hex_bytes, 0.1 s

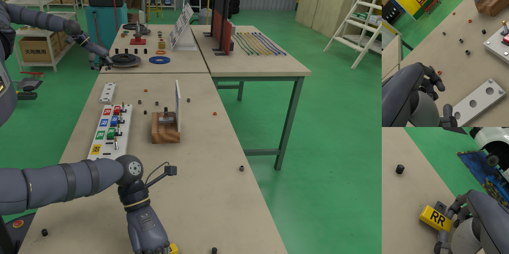R -56 617 407, 3 100 -5, 51 -6 -86, 10, tips 18 28 107, 18 63 108, 6 44 69, -10 40 61, -21 40 55. L -398 498 1286, 6 100 0, -100 6 2, 14, tips 18 -26 106, 18 -67 108, 6 -44 74, -10 -40 66, -21 -39 59. Base. Camera 621, 2 52 85, 100 -3 0

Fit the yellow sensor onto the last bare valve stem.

8037E17778008037CDFFF8008008008008008008008007F38018067ED7FC7FD7F3800800800800800800D99800800800800800800800800800800800800800800800800800800
